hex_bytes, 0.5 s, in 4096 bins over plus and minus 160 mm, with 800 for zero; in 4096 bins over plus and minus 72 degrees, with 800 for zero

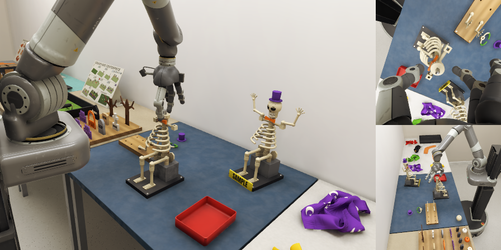R -69 342 1003, -2 100 2, 28 -1 96, 68, tips 0 -47 175, 30 119 161, 0 45 178, -30 121 160. Base. Camera 636, 2 37 93, 100 -5 0

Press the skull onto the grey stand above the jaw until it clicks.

8C47FA7A98008017E48AA8008008008008137F180080080080080C7FC800800800
